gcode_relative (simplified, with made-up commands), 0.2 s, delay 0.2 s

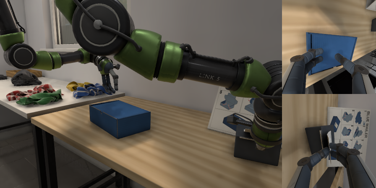R 661 -497 110, 80 42 -43, 38 20 90, 0, tips 0 -6 144, 12 8 146, -12 8 146. L 526 116 151, 9 -47 -88, 3 -88 47, 29, tips 0 24 145, 12 -23 147, -12 -22 147. Base. Camera 77 -726 330, 58 79 -21, 81 -59 1

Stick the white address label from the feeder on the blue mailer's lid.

T1 G91 G1 X-3.0 Y-2.0 Z16.0
T2 G91 G1 X0.0 Y0.0 Z0.0 A0.0 B0.0 C0.0 S29.7
